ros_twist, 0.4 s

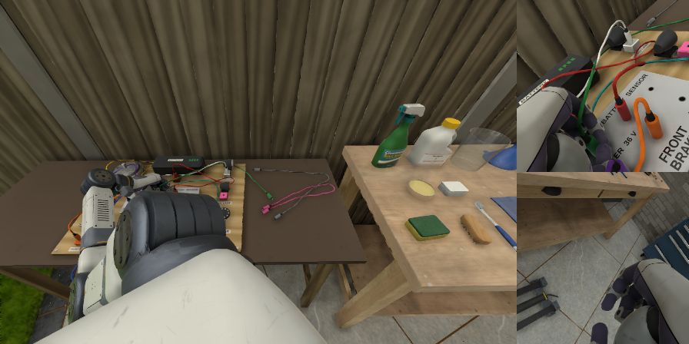R 392 -475 1090, 0 0 -100, 100 0 0, 6, tips 18 32 106, 18 62 108, 7 44 74, -10 40 66, -22 39 59. L 46 681 851, 26 -11 -96, -85 -50 -17, 0, tips 18 -40 106, 20 -50 107, 6 -46 60, -10 -44 55, -22 -42 51. Base. Head 58 43. Camera 93 65 1448, 38 62 -69, 85 -52 0

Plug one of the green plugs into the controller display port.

right_twist: {linear: {x: 0.000, y: 0.000, z: 0.000}, angular: {x: 0.00, y: 0.00, z: 0.00}}
right_gripper: {position: 0.007}
right_thumb: {thumb_x: 0.000, thumb_y: 0.000, thumb_z: 0.000}
right_index: {index_x: 0.000, index_y: 0.000, index_z: 0.000}
right_middle: {middle_x: 0.000, middle_y: 0.000, middle_z: 0.000}
right_ring: {ring_x: 0.000, ring_y: 0.000, ring_z: 0.000}
right_little: {little_x: 0.000, little_y: 0.000, little_z: 0.000}
left_twist: {linear: {x: 0.004, y: -0.004, z: 0.030}, angular: {x: 0.00, y: 0.00, z: 0.00}}
left_gripper: {position: 0.000}
left_thumb: {thumb_x: 0.000, thumb_y: 0.000, thumb_z: 0.000}
left_index: {index_x: 0.000, index_y: 0.000, index_z: 0.000}
left_middle: {middle_x: 0.000, middle_y: 0.000, middle_z: 0.000}
left_ring: {ring_x: 0.000, ring_y: 0.000, ring_z: 0.000}
left_little: {little_x: 0.000, little_y: 0.000, little_z: 0.000}
cmd_vel: {linear: {x: 0.000, y: 0.000}, angular: {z: 0.000}}
head: {pan: 0.00, tilt: 0.00}
